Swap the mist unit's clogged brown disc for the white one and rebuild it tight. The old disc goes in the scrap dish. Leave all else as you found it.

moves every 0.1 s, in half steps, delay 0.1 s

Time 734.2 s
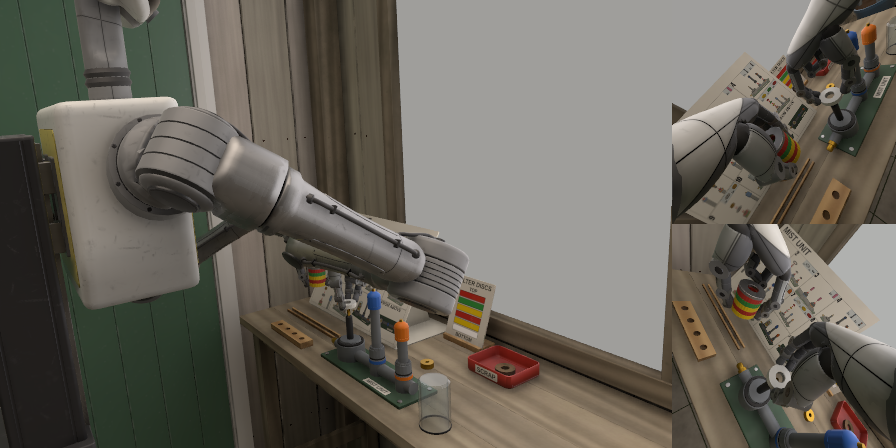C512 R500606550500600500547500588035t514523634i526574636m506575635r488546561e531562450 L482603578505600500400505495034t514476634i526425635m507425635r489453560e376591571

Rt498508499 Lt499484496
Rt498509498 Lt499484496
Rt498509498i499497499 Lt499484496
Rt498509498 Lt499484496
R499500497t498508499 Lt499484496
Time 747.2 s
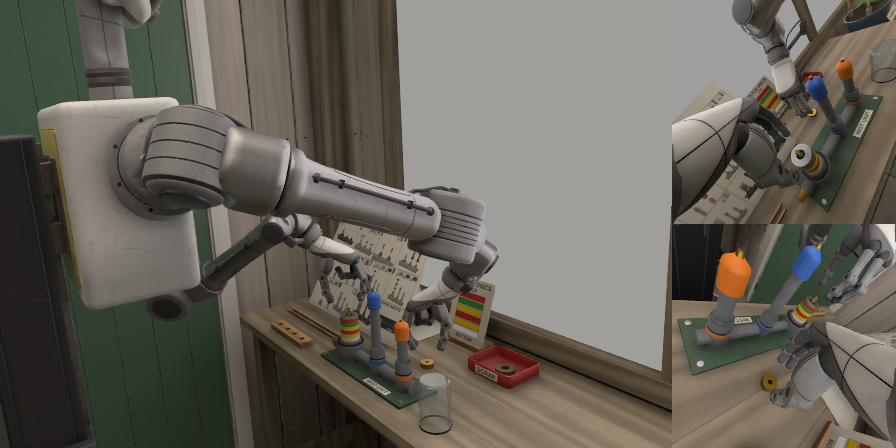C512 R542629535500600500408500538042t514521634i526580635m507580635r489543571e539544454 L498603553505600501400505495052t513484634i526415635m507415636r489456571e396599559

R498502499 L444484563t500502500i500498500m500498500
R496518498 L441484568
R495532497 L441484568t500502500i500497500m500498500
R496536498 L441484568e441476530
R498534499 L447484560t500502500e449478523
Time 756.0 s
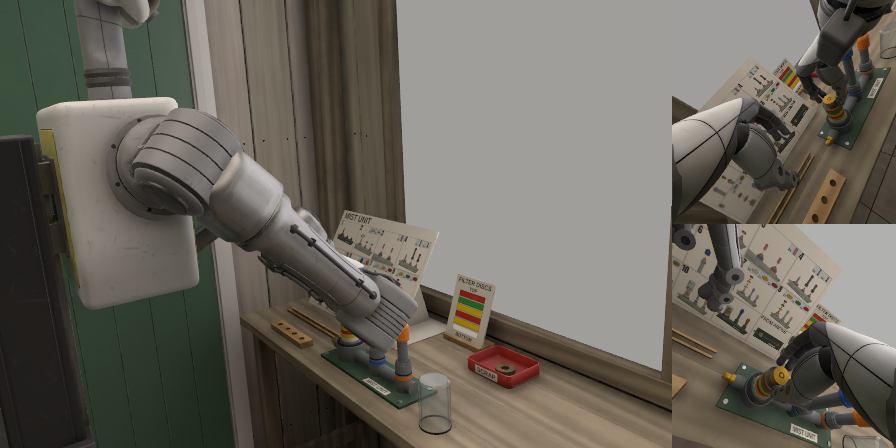C512 R500610550500600500589500546032t515526634i526575635m507575635r489545566e512578458 L476597579505600500400505496059t512487634i526412635m507412636r489456571e372589572

Rr500498504
Rr500499503
hold
hold
Re480518499
Re446544494
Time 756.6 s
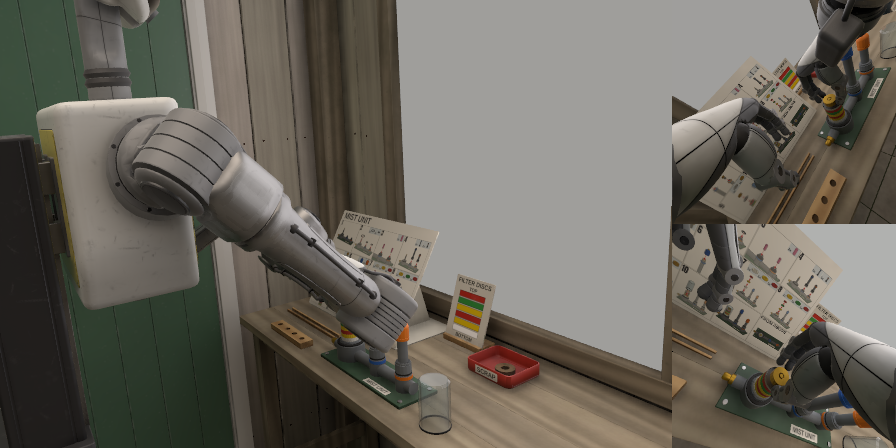C512 R500610550500600500589500546033t515526634i526575635m507576636r489544571e512578458 L476597579505600500400505496059t512487634i526412635m507412636r489456571e372589572

Re421558494
Re412556496
Re405550499
Re402542504
Re418530506
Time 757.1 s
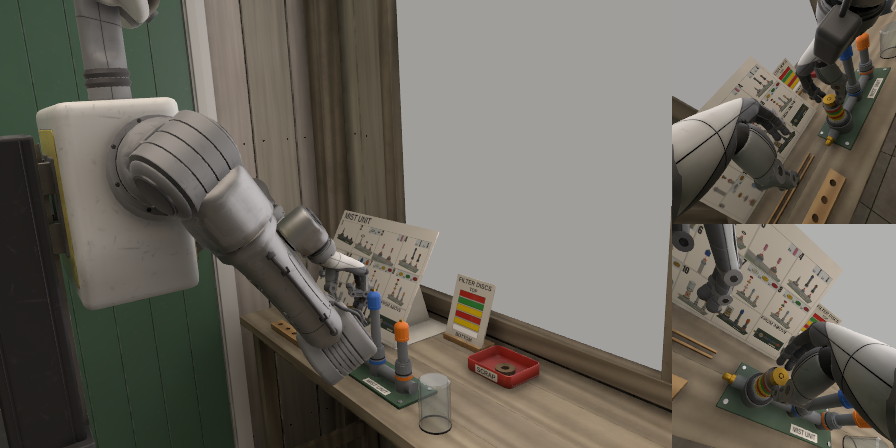C512 R500610550499600500589501546033t515526634i526575635m507576636r489544571e493591457 L476597579505600500400505496059t512487634i526412635m507412636r489456571e372589572

hold
hold
hold
R499498497501452498500e569490465
R498498499501404498500e636472433
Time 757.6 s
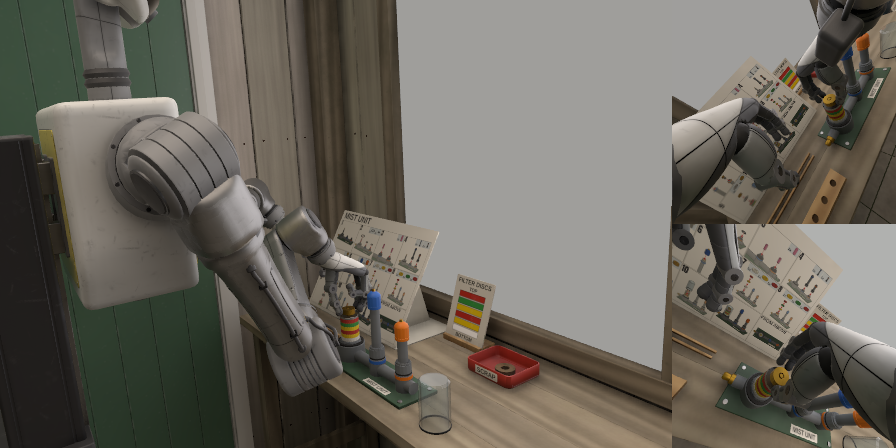C512 R500610550500600500589500546033t515526634i526575635m507576636r489544571e482595457 L476597579505600500400505496059t512487634i526412635m507412636r489456571e372589572

R501498494500382500500e655450427
R501498494499382502500
R500496496500382504500
R499494497500380504500
R499494497500380504500
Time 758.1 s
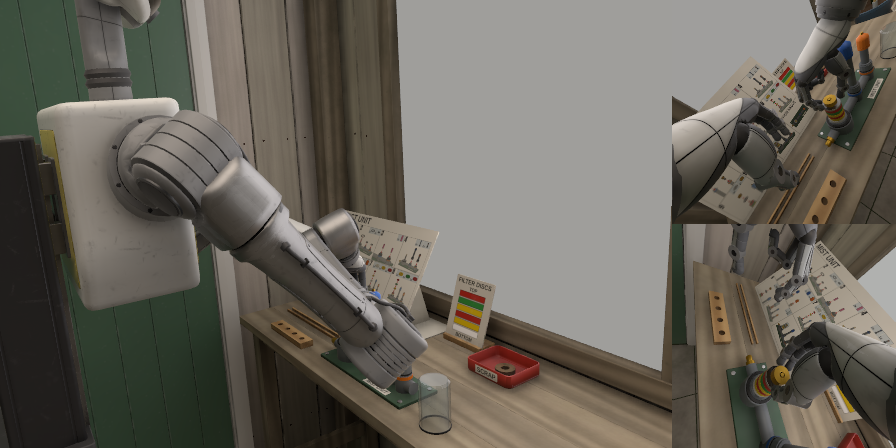C512 R500611550502600499510501599033t515526634i526575635m507576636r489544571e516582442 L476597579505600500400505496059t512487634i526412635m507412636r489456571e372589572

R502494496500382504500
R504494497500384504500e551402557
R501492498500384504500
R496492498500382504500
R498492499500380504500
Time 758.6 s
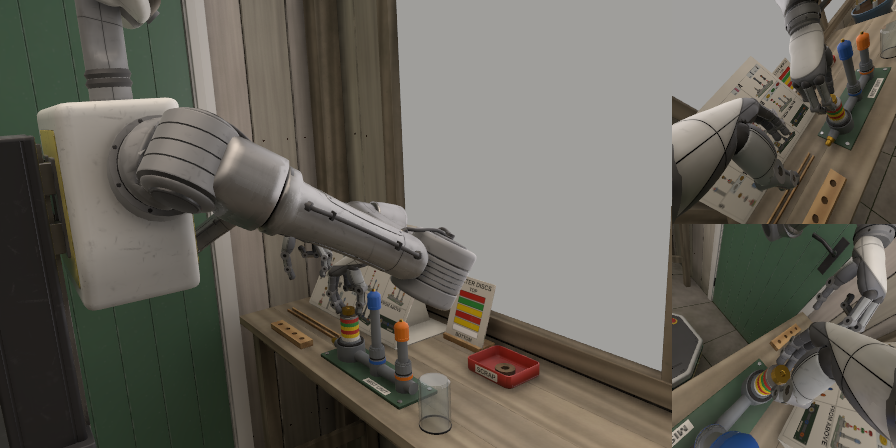C512 R501611550502600499416502555033t515526634i526575635m507576636r489544571e533557452 L476597579505600500400505496059t512487634i526412635m507412636r489456571e372589572

R497494501498380504500
R496494498497382501500
R496496498497382501500e429446614
R496496498498390499500t500502500i500499500m500498500e436426606
R497494496496428498500t501505500i500496500m500494500
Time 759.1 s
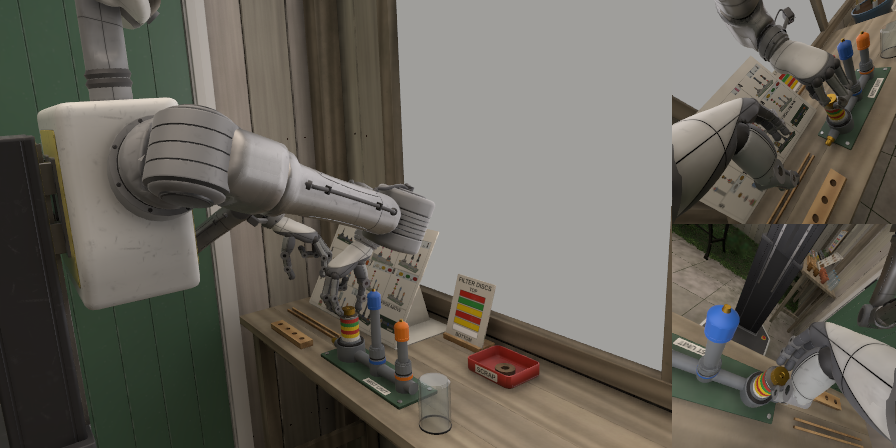C512 R500611550500600501413500451033t515526634i526575635m507576636r489544571e522544480 L476597579505600500400505496059t512487634i526412635m507412636r489456571e372589572

Rt501505500
R500496496498494499500t501505500i500496500m500494500
R500498496500508500500t500501499m500499499e498494504
R500498496501550498500t500506498m500497498e528502477
R499498497501592498500t501512497i499496499m499495498r500500497
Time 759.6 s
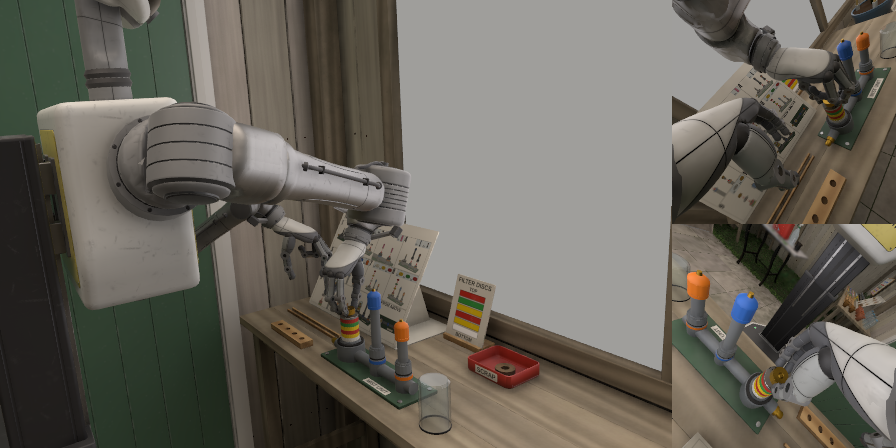C512 R500610550500600500431500428025t515529635i526571635m507570636r489544571e517536488 L476597579505600500400505496059t512487634i526412635m507412636r489456571e372589572

R502498496502614501500t502518495i499493498m499492497e573522410
R503498495502620501500t501517496r500500497
R501498494502620501500t501516496i499492498m500492498r500500497
R498498495504620502500t501515496r500500497e559514391
R500498496504614502500t501515495m500492497r500500497
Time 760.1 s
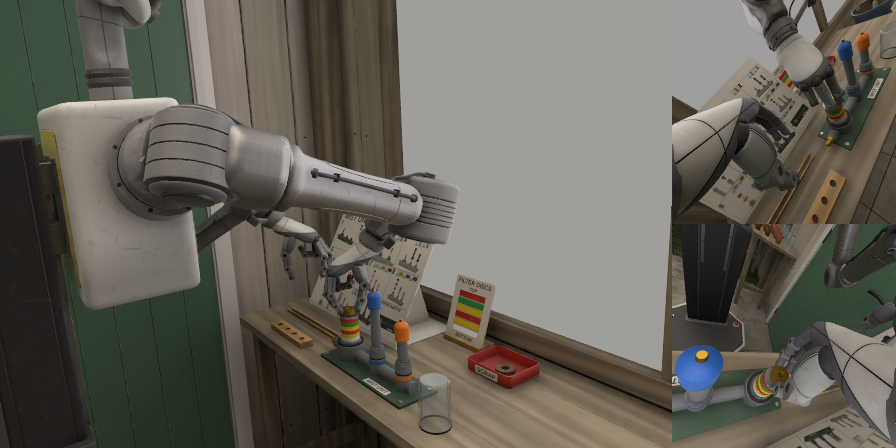C512 R501610550502600499401502517021t516532634i526570635m506569635r489544567e535541466 L476597579505600500400505496059t512487634i526412635m507412636r489456571e372589572

R498498495504610502500t501516496r500501497e517552409
R496498495505608503500t501515496r500501497e491592416
R496498495506608501500t501515495r500501497
R496498495504610500500t501516495
R496498498503616499500t500516495r500501498
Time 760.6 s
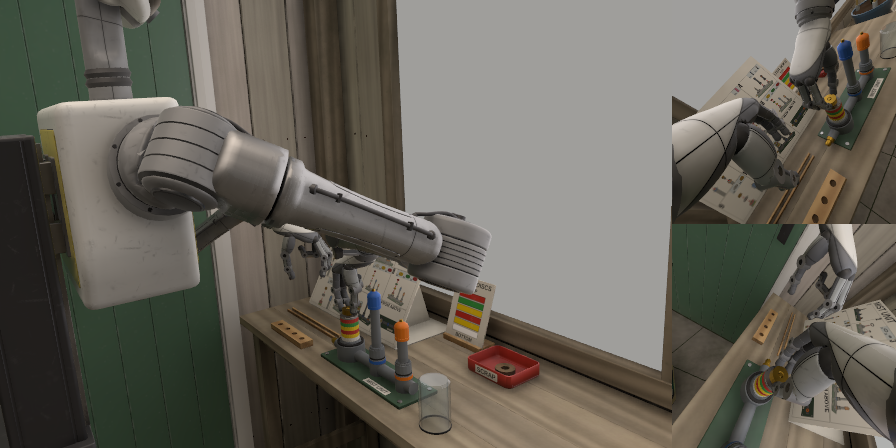C512 R501610550500600499462501593021t515532634i526570635m506569635r489545562e537555444 L476597579505600500400505496059t512487634i526412635m507412636r489456571e372589572

R496498498503618499500t500515495
R496498498502620496500t500516495r500501499
R497498501502620496500t500516495e409562564
R497498501502618496500t500515496m500493498
R498496499499588497500t500508498i499497499m500497499
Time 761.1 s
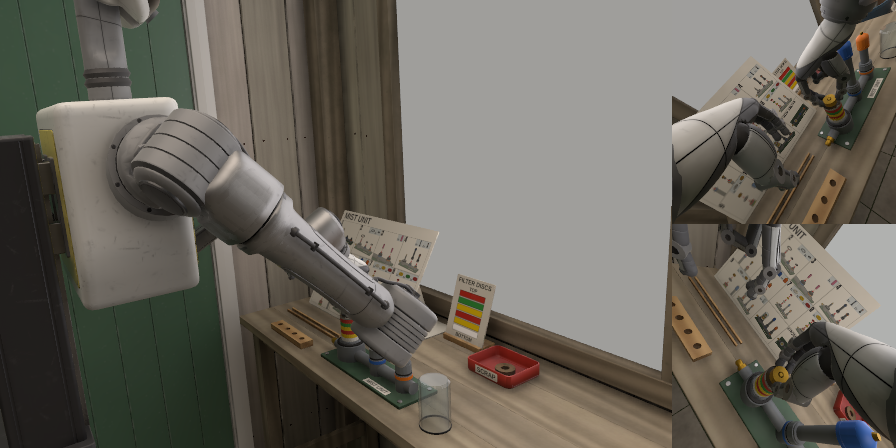C512 R500610550499600500564501577021t515531634i526570635m506568635r489546560e516580449 L476597579505600500400505496059t512487634i526412635m507412636r489456571e372589572

R498496499499542497500t500501500i500501500m500501500
Rt500500499i500501500m500501500
Rt500500499i500502500m500501500
R499498497501470498500m500501500e532484483
R498498499500424500500t500499500i500502500m500502500
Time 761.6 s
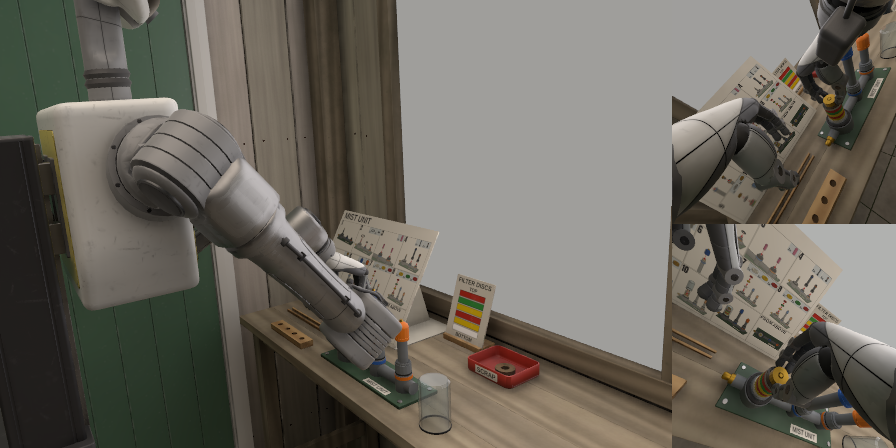C512 R500610550500600500589500546025t515529634i526571635m506570635r489546560e505584457 L476597579505600500400505496059t512487634i526412635m507412636r489456571e372589572

R499498497500392500500t500497500i500503500m500504499
R503498495500382500500i500503500e603434435
R501496494501380503500t500498500m500502500
R499496497500380504500t500500501m500502500r500498505
R499494497500384504500m500501501r500497507
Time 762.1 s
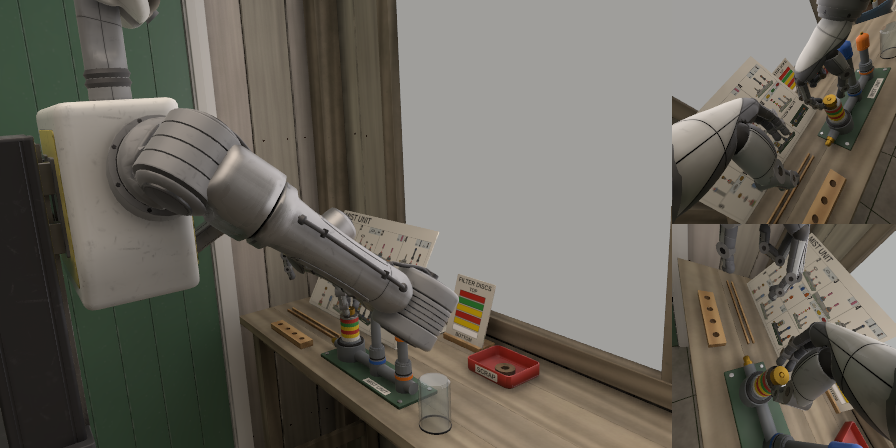C512 R500611550502600499518501598032t515526633i526575635m506574635r489546560e528570444 L476597579505600500400505496059t512487634i526412635m507412636r489456571e372589572

R501494498503392504500r500498508
R504494497502398505500r500499506
R504494497500402504500r500500504e513414564
R501494498499402502500
R496494498499394502500
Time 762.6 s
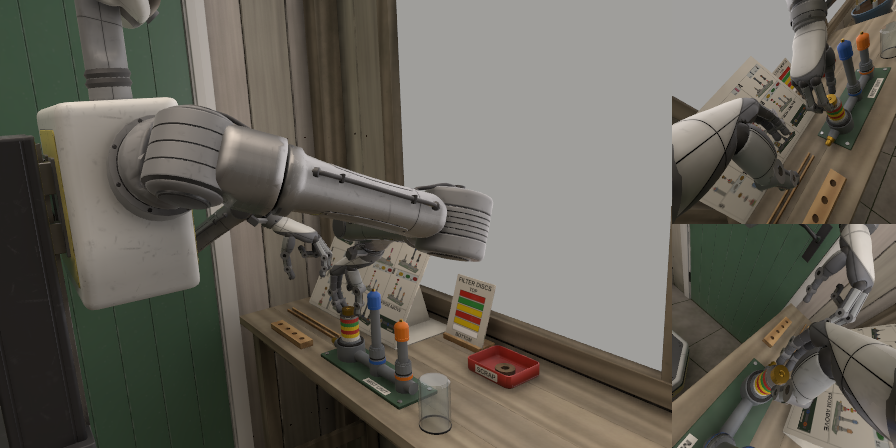C512 R501611550502600500428502569032t515526634i526575635m506575635r489543570e541541451 L476597579505600500400505496059t512487634i526412635m507412636r489456571e372589572

R496494500498386504500
R496494500496382503500
R495496497497380501500
R495496497497380501500
R496496498496386498500t500502500i500499500m500498500e414476601
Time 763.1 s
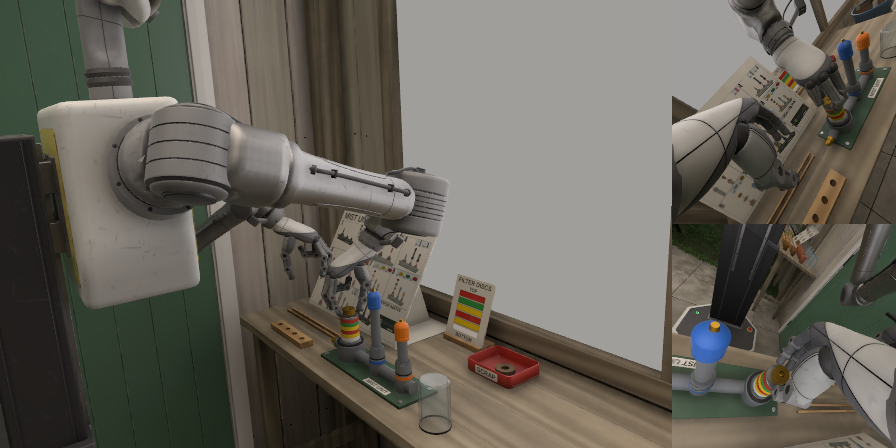C512 R501611550501600501404501473032t515527634i526575635m506575635r489543571e528538476 L476597579505600500400505496059t512487634i526412635m507412636r489456571e372589572

R497496496496424498500t501505500i500496500m500495500
R497496496496470498500t501505500i500495500m500495500
Rt501505500i500495500m500495500
R500498496501504498500t500502500i500499500m500499500
R500498496501544498500t501509497i499497499m500497498r500500499
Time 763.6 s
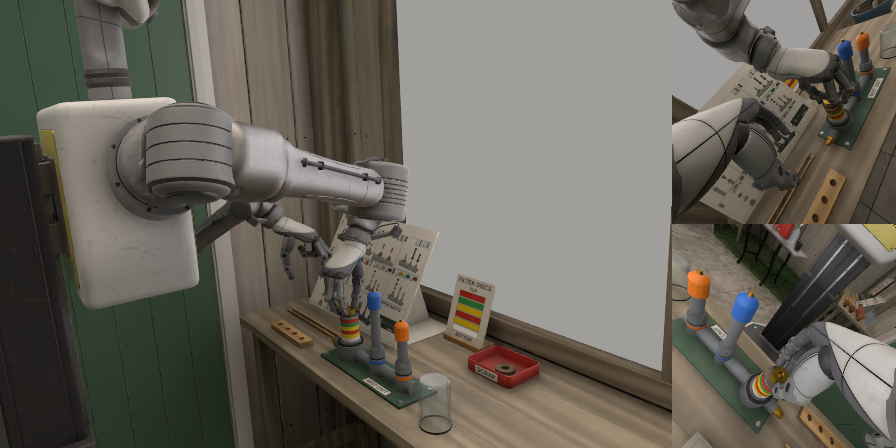C512 R500610550500600500432500426025t515530635i526571635m506570636r489543571e517535489 L476597579505600500400505496059t512487634i526412635m507412636r489456571e372589572

R499498497500590500500t501515495i499495498m500494497r500500497
R500498496502614501500t502518495i499493498m500492497e573520415
R501498494502618501500t501517495i499492498r500500497
R499498493502618501500t501516496r500500497e570512392
R500498496504620502500t501516495r500500497
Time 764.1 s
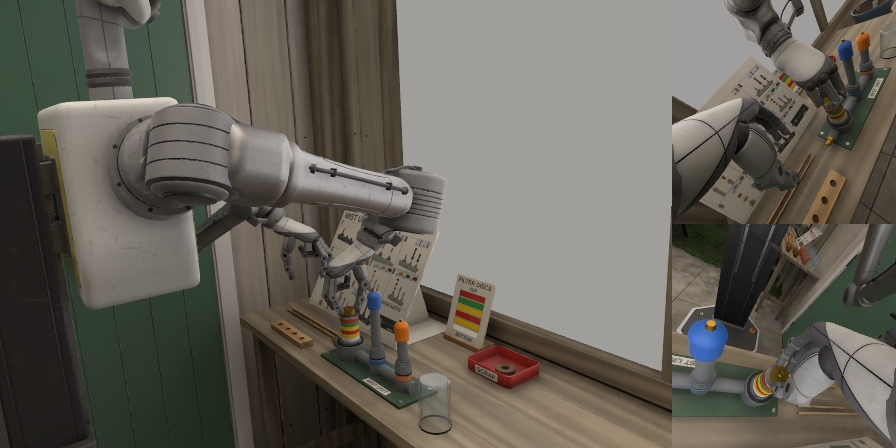C512 R501611550502600499400502492022t515532634i526571635m506569635r489543568e531538472 L476597579505600500400505496059t512487634i526412635m507412636r489456571e372589572

R500498496504612502500t501516496r500500497
R498498495504604502500t501516496r500501497e528522418
R497498494505600503500t501516496r500501497e506564421
R496498495505600503500t501516495r500501497
R495498497504604500500t501516495r500501498e459616450
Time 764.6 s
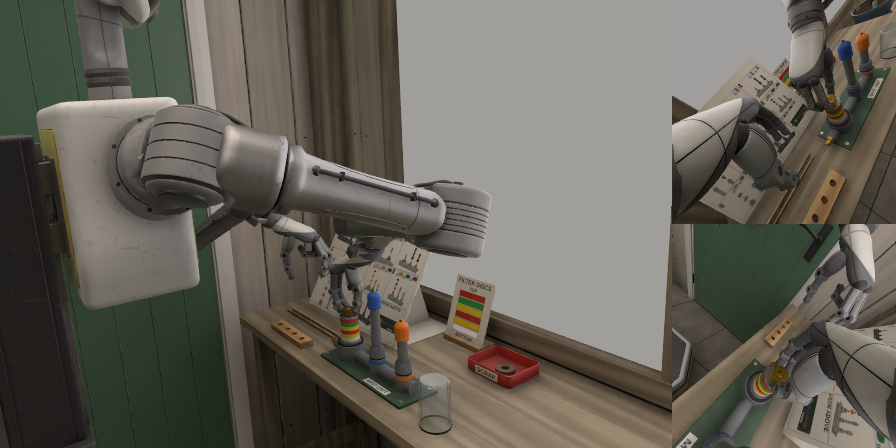C512 R501610550501600498440502580022t515532634i526571635m507569635r489544563e541544449 L476597579505600500400505496059t512487634i526412635m507412636r489456571e372589572

R495498497503610499500t501516495
R495498497503616499500t501516495r500502499
R496498500504620497500t501516495
R496498500502620496500t501516495e409574555
R497498501501620498500t501516495e410550574
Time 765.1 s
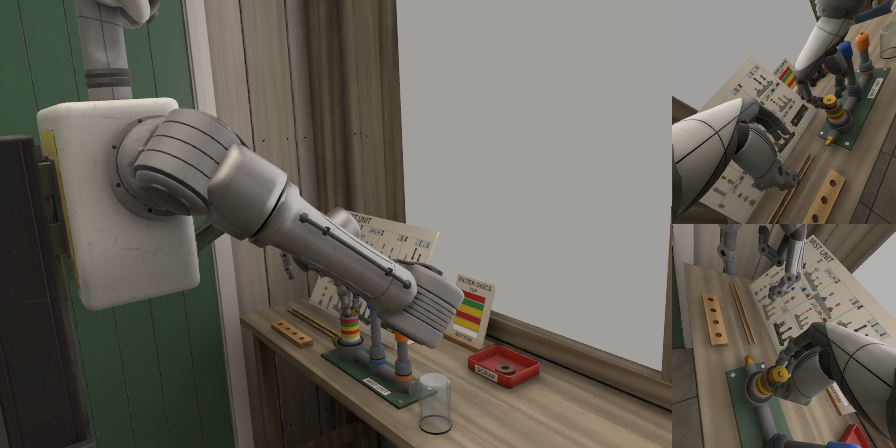C512 R501611549499600499537501593022t515531634i526570635m507569635r489546560e524573445 L476597579505600500400505496059t512487634i526412635m507412636r489456571e372589572

R497496501501604498500t500511497i499495498m500496498
R497496501500560496500t500503500i500499500m500499500
Rt500501500i500501500m500501500
R498496499499504497500t500500499i500501500m500501500
R499498497500502500500i500502500m500501500
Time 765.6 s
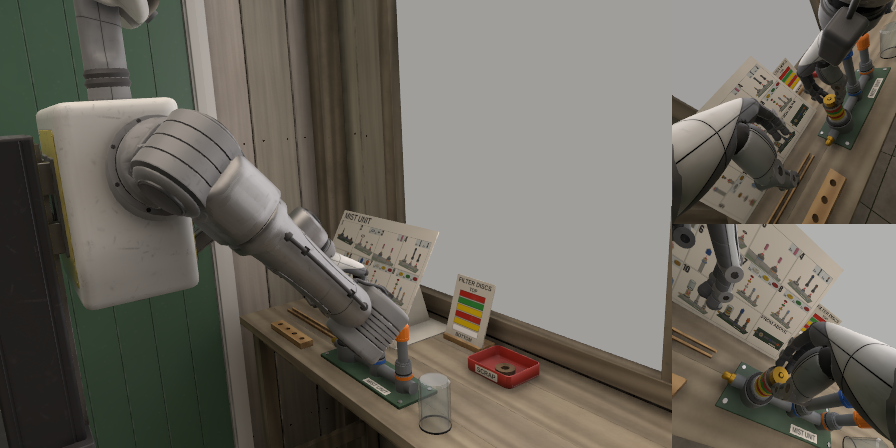C512 R500610550500600500588500547024t515529635i526570635m506569635r489547560e508582457 L476597579505600500400505496059t512487634i526412635m507412636r489456571e372589572

Rt500500499i500502500m500501500
Rt500498500i500504500m500504500
Rt500497500i500502500
hold
Rt500499500m500502500r500498504e493504501
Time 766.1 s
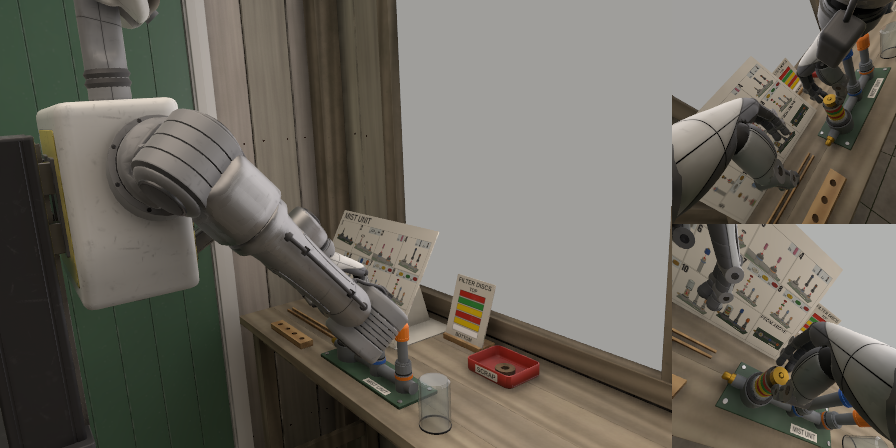C512 R500610550500600500589500546030t515527634i526574635m506573635r489547560e508582457 L476597579505600500400505496059t512487634i526412635m507412636r489456571e372589572

R498498499i500501500r500497507e462526498
R498498499r500497507e428546498
R499498497r500499506e412552498
Rr500500504e407546500
Rr500500503e402538504
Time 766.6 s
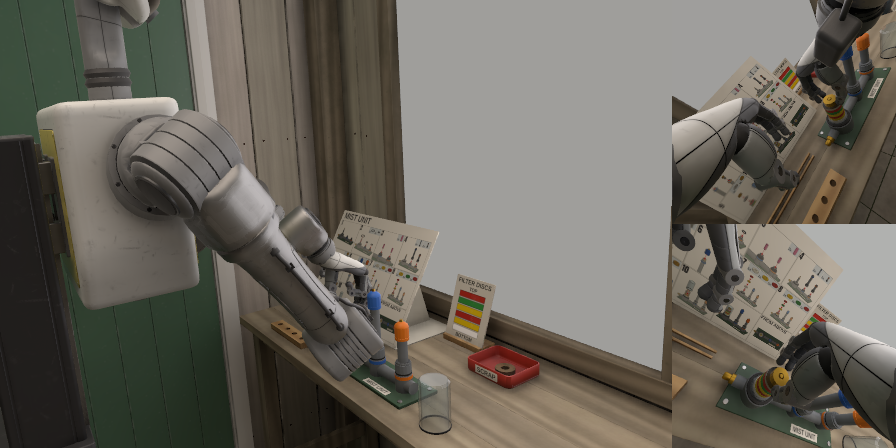C512 R500610550500600500589501546033t515526634i526575635m507575635r489543568e495590457 L476597579505600500400505496059t512487634i526412635m507412636r489456571e372589572

Re425526505
hold
hold
hold
hold
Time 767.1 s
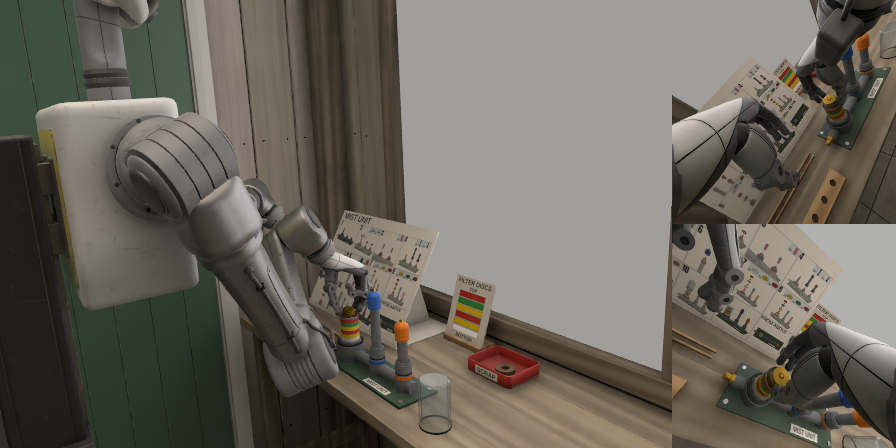C512 R500610550500600500589500546033t515526634i526575635m507575635r489543571e481595458 L476597579505600500400505496059t512487634i526412635m507412636r489456571e372589572

R499498497501452498500e569492465
R500498500501402498500e642470431
R503498495499384502500e655452427
R501498494498382504500
R497496496500380504500
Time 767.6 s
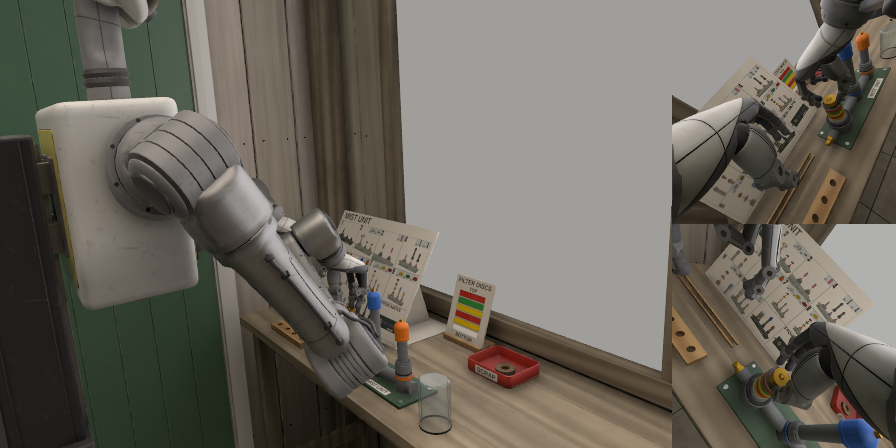C512 R500611550502600499551500586033t515526634i526575635m506575635r489543571e503590447 L476597579505600500400505496059t512487634i526412635m507412636r489456571e372589572

R496494498503380504500
R499494497502382505500
R502496496500384504500
R504494497500382504500e554402556
R501494498500382504500
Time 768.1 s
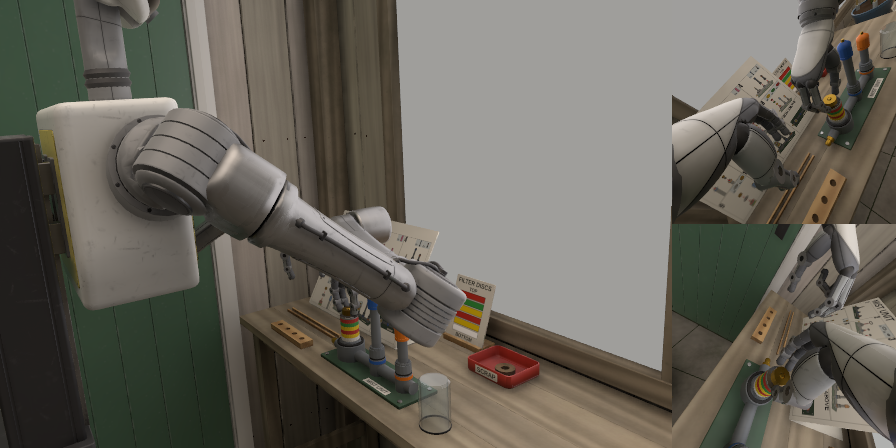C512 R500611550502600499447502585033t515526634i526575635m506575635r489543571e530567445 L476597579505600500400505496059t512487634i526412635m507412636r489456571e372589572

R498492499500382504500
R498492499498382504500
R498494499498382504500
R496494498497382501500
R495494497498380499500e434438619
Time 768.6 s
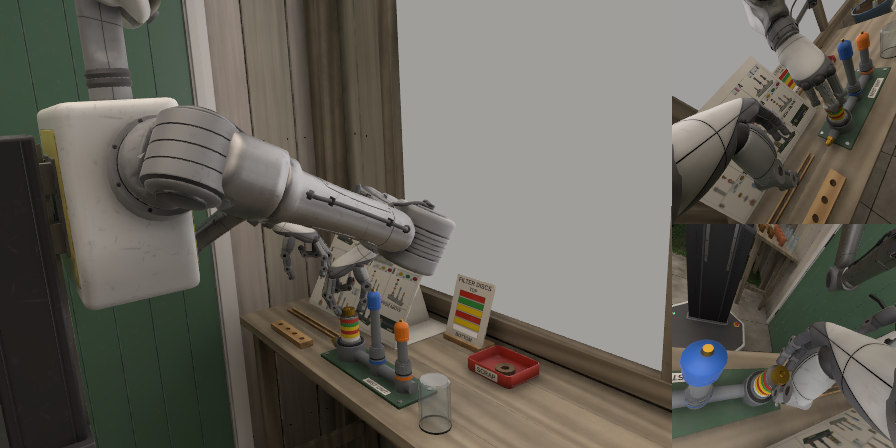C512 R501611550501600501400501492033t515526634i526575635m506575635r489543571e528550469 L476597579505600500400505496059t512487634i526412635m507412636r489456571e372589572

R495494497498388499500i500499500m500498500e437426609
R498494499498430499500t501504500i500496500m500495500
R501496498498474499500
Ri500496500m500495500
R500498496498508499500t500503500i500496500e496494503
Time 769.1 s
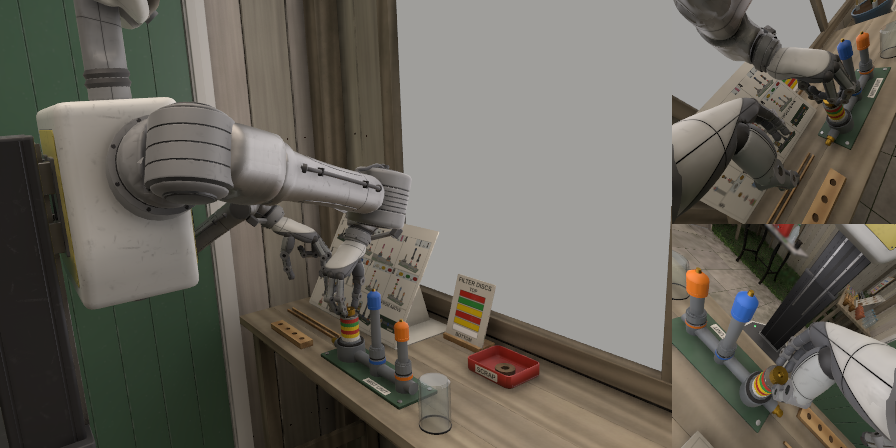C512 R500610550500600501432500426026t515529634i526572635m506571635r489543571e517538488 L476597579505600500400505496059t512487634i526412635m507412636r489456571e372589572

R497498496498548499500i500496500m501500500e524498477
R499498497501592498500i499499500m500498499
R502498496502614501500t500509498i499497499m500495498r500501498
R502498496504620502500t501515496i498494498m499492497r500500497e573526394
R500498496504620502500t501515496i499492498m500492497r500500497
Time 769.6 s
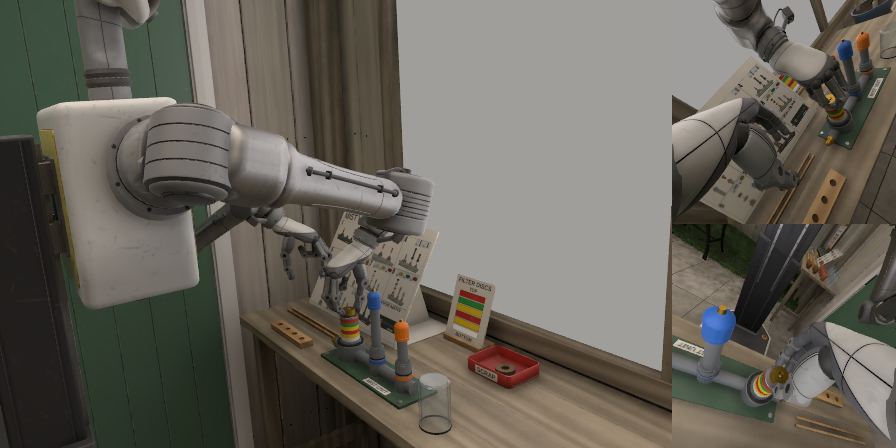C512 R500611550502600500404501473023t515530634i526571636m507570635r489543571e527540477 L476597579505600500400505496059t512487634i526412635m507412636r489456571e372589572

R499498497504618502500t501515496i499490498m500490497r500500497
R499498497504612502500t501515496r500500497
R500498496504608502500t501515496i498491497r500500497
R497498496504604502500t501515495r500500497
R497498496505602503500t501515495r500501497
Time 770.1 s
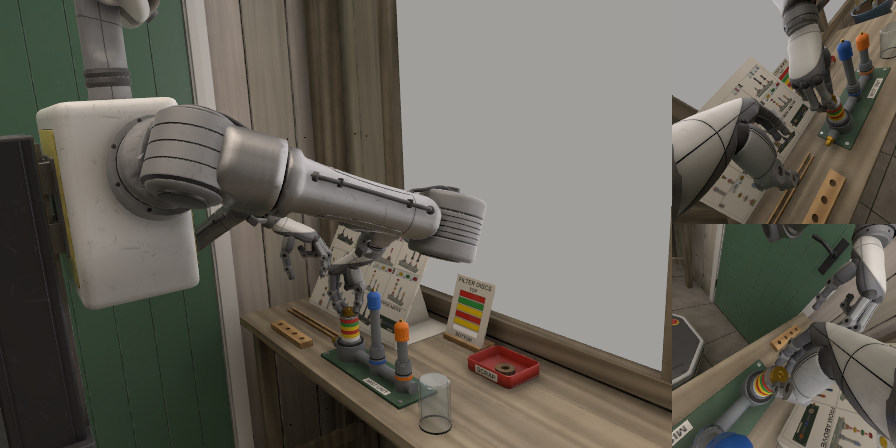C512 R501611550502600498429502570021t515532634i526570636m507569636r489544566e540545451 L476597579505600500400505496059t512487634i526412635m507412636r489456571e371589572

R497498496504606500500t501516496m499492497r500501497e454612455
R496498498503612499500t501516496i499492498
R496498498503618499500t501516496r500501498
R498498499504620497500t501516495
R498498499502620496500t501516495r500501499
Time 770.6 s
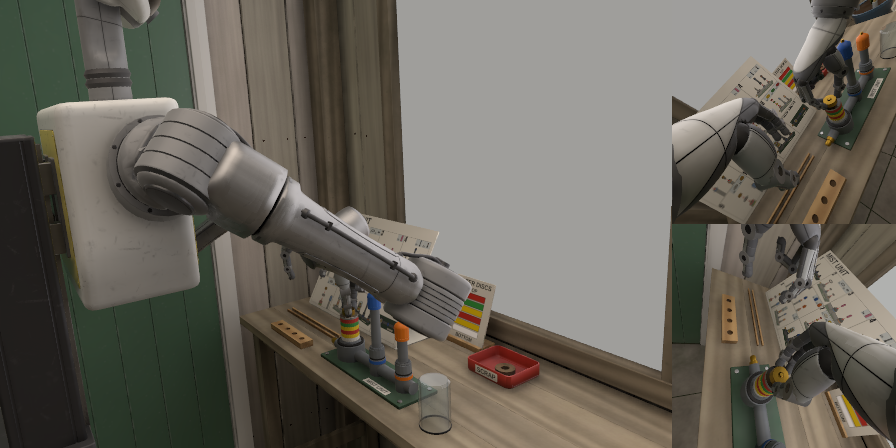C512 R501611550499600499520501598021t515531634i526569635m506568635r489545562e527571443 L476597579505600500400505496059t512487634i526412635m507412636r489456571e372589572

R498498499501620498500t501516495r499501499e397556574
R498496499501598498500t501509498i499496499m500496498r500501500
R498496499500550496500t500501500i500499500m500499500r500499500
Rt500499500i500501500m500501500
R499498497499502497500i500501500m500501500
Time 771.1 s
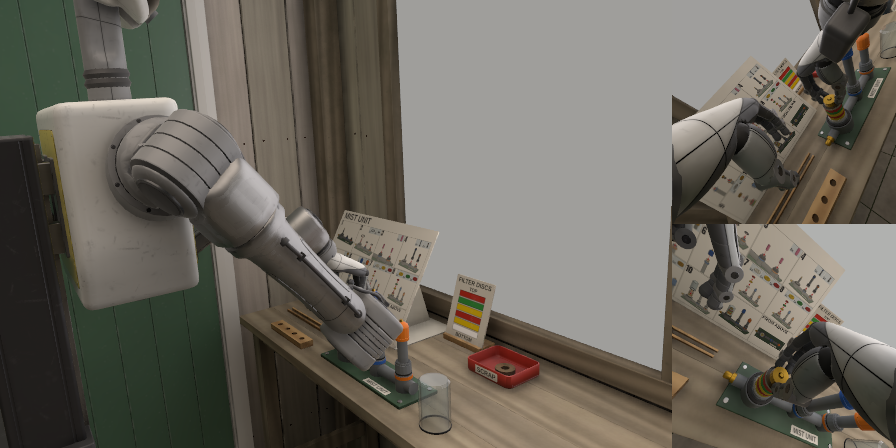C512 R500611550499600500588500547023t515530634i526569635m506568635r489546561e505584456 L476597579505600500400505496059t512487634i526412635m507412636r489456571e372589572

R499498497500480500500i500502500m500501500
R498498499500434500500t500500499m500501500e562476456
R499498497500398500500t499497500i500504500m500504500
R500498496500382500500t499496500
R502496496501380503500e601418448
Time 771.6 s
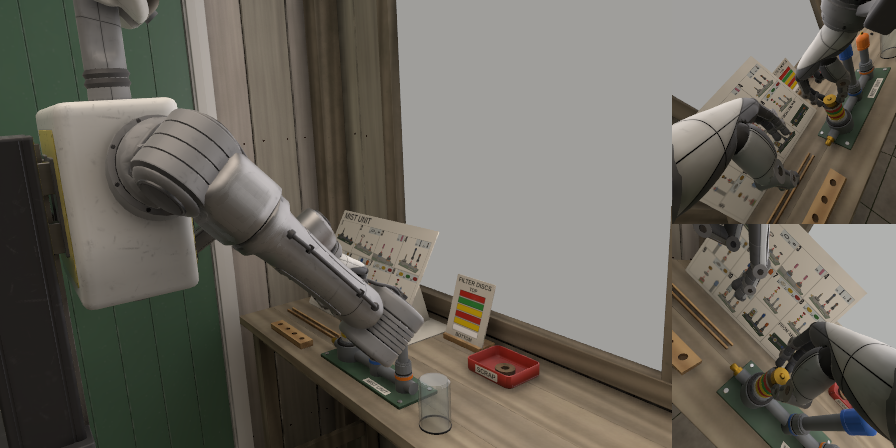C512 R500611550501600499562500579028t515527634i526572635m506571636r489545561e516579449 L476597579505600500400505496059t512487634i526412635m507412636r489456571e372589572

R499496497501380503500t500499500m500503500r500499505
R499496497501384503500t500501500r500499507
R499494497502390505500r500500507
R502494496500398504500r500500506
R504494497500402504500e520408561
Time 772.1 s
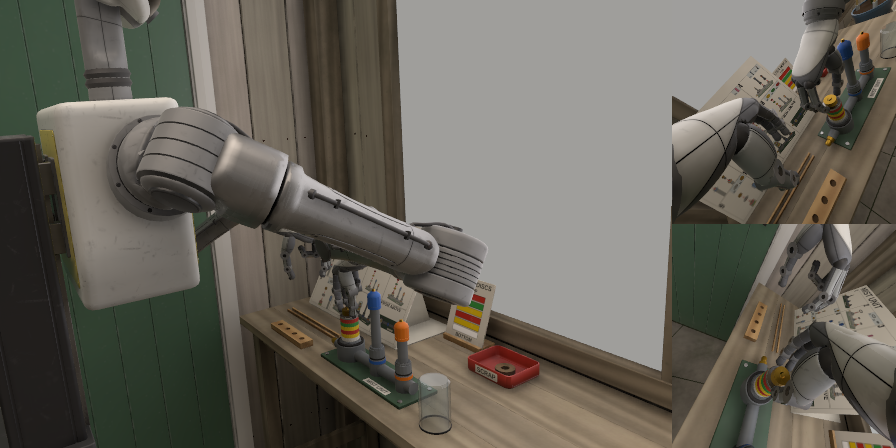C512 R500611550502600499460502592033t514526634i526574635m506576636r489544567e538553445 L476597579505600500400505496059t512487634i526412635m507412636r489456571e372589572

R503494499500402504500i499501500
R498492499498394504500
R496494498499386502500
R494494499498382504500
R494496499497382501500
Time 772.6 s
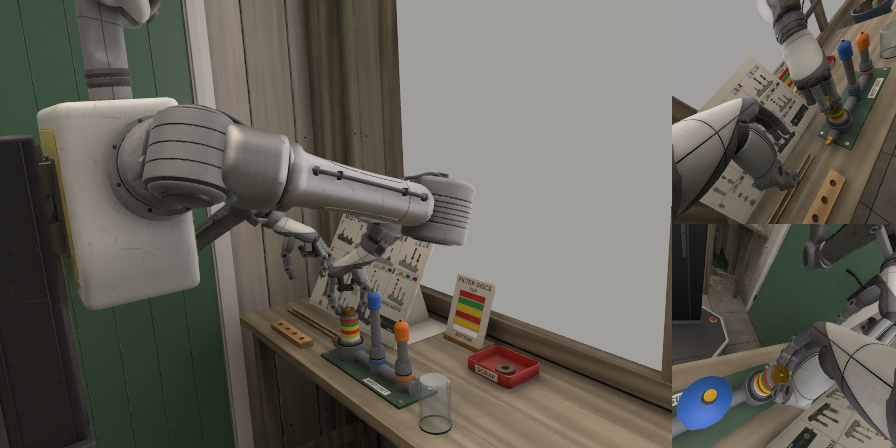C512 R501611550502600501402501520033t515526634i525575635m506576636r489544571e536539464 L476597579505600500400505496059t512487634i526412635m507412636r489456571e372589572

R496494498497382501500r500500501
R497496496496382498500i500499500m501499499e412476605
R496496495496416498500t501504500i500496500m501495499
R496496498496460498500i500495500m500495500
Rt501504500i500495500m500496500
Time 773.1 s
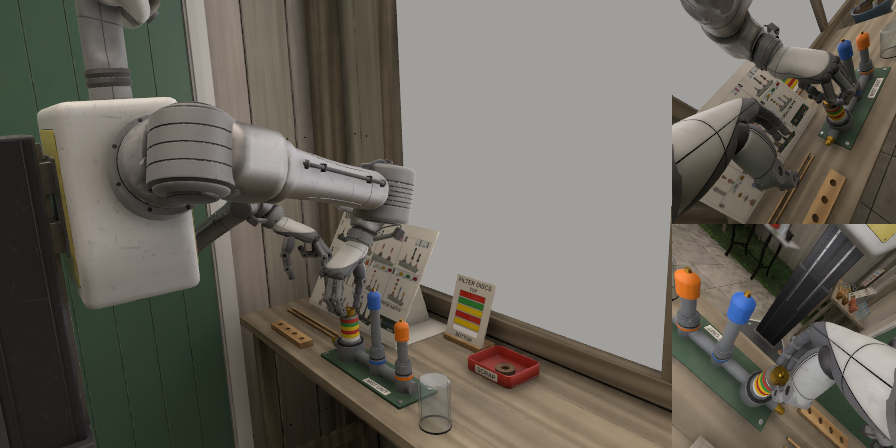C512 R500611550500600501429500429031t515527634i525574635m507574635r489544571e518536488 L476597579505600500400505496059t512487634i526412635m507412636r489456571e372589572

R500498496499502497500t501503500i500495500m500496500
R500498496501536498500t499500500i500499500m500499500
R500500496500582500500t500507499i500496499m500497499r500500498e552512446
R500500496502610501500t501513496i499494497m500494497r500500497
R500498496502618501500t501517495i499492497m500493497r500500497
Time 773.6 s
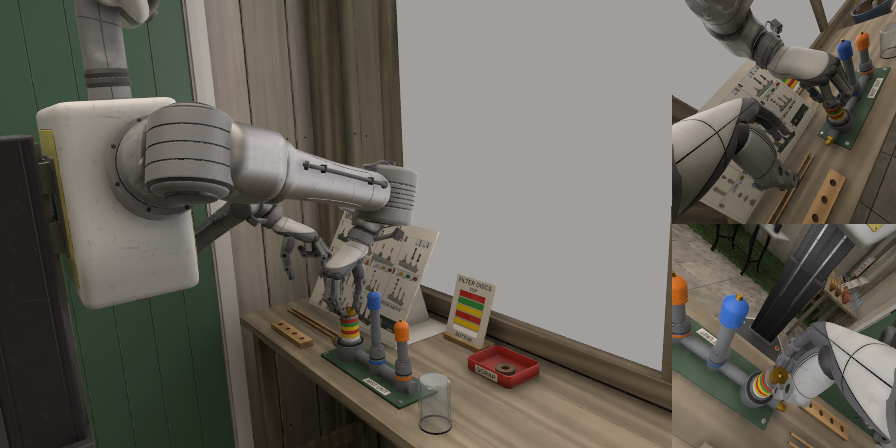C512 R500611550501600500415501448024t515529634i526571636m507570635r489544571e522537484 L476597579505600500400505496059t512487634i526412635m507412636r489456571e372589572

R500496496502620501500t501515496r500500497e571514393
R499496497504620502500t501515496i499491498m499492498r500500497
R499496497504614502500t501515496r500500497
R500498496504606502500t501515496r500500497e534514416
R497498496505600503500t501515496m500492497r500501497e509560421
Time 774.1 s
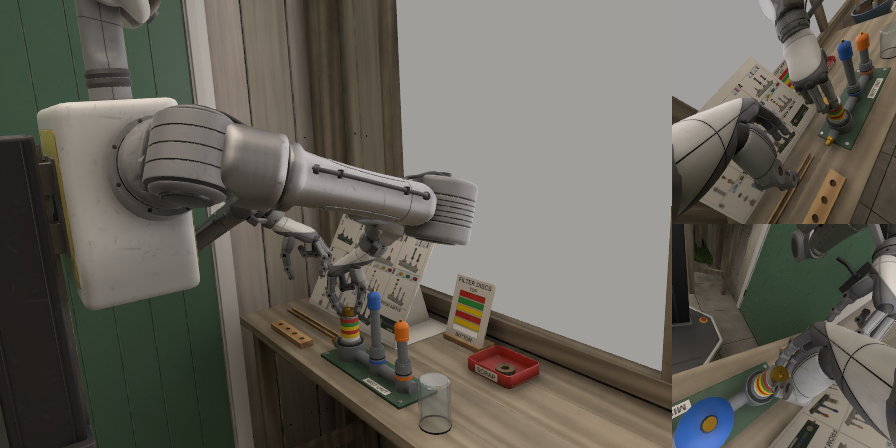C512 R501611550502600498414503550021t515532634i526570635m506569635r489544566e539539458 L476597579505600500400505496059t512487634i526412635m507412636r489456571e372589572

R497498496506600501500t501515496r500501497
R497496496504604500500t501516495r500501497e461614445
R496498498504610500500t501516495
R498498499503616499500t501516495r500501498
R498496499503618499500t501516495m500493497
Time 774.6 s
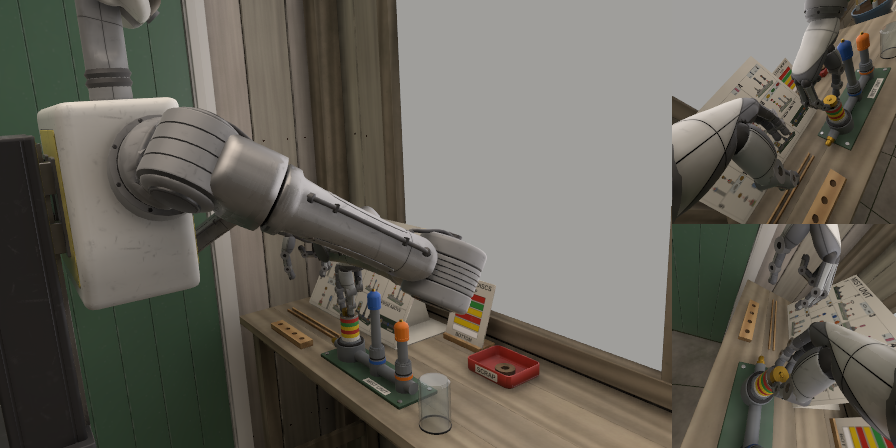C512 R501611550500600499491501600021t515531634i526569635m507569635r489545562e534562442 L476597579505600500400505496059t512487634i526412635m507412636r489456571e372589572

R498498499502620496500t501516495r500501499e410578549
R498498499502620496500t501516495e412552571
R498496499502612496500t501512497i498494498m500495498
R498496499499570497500t500505499i500498500m500498500
R498496499499526497500t500501500i500501500m500501500
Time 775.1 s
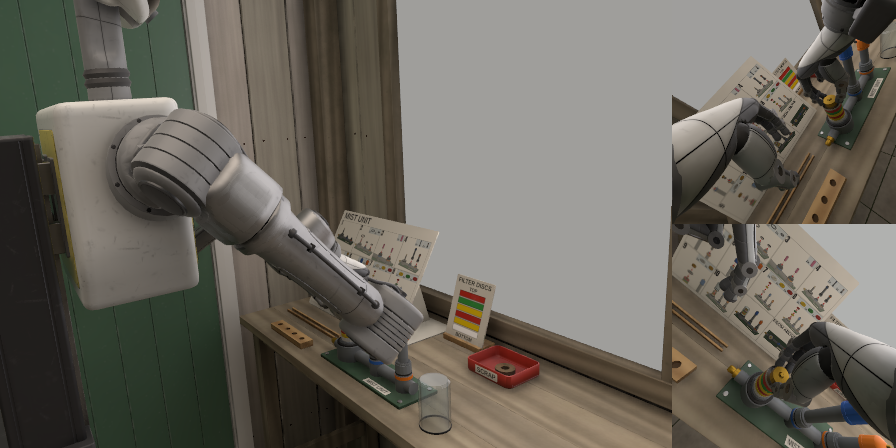C512 R500611550499600501583500556022t515531634i526569635m507569635r489546560e511581454 L476597579505600500400505496059t512487634i526412635m507412636r489456571e372589572

Rt500500499
R499496497501502498500t500500499i500502500m500501500
Rt500500499m500501500
R498498499t500498500i500504500m500503500
Rt500497501m500503500
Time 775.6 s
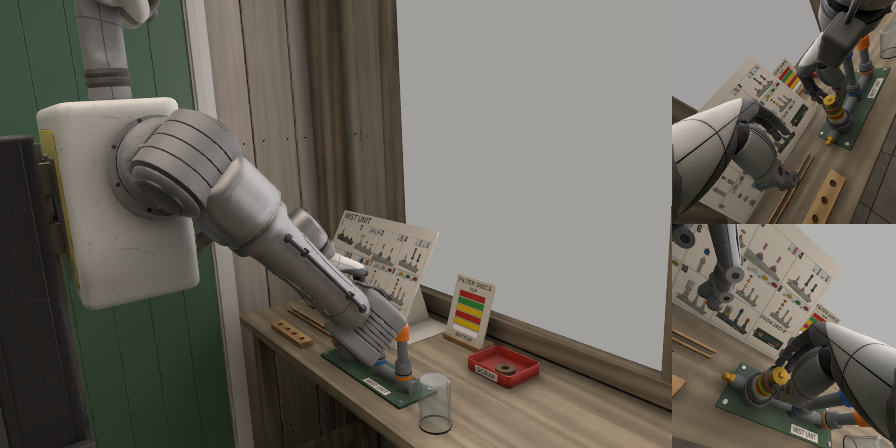C512 R500611550500600500589500546026t515529633i526571635m507570635r489546560e507582457 L476597579505600500400505496059t512487634i526412635m507412636r489456571e372589572

hold
Rt500499500m500502500r500498504
Rm500502500r500497507e469522499
Ri499501500r500497507e433544498
Rr500499506e412550498
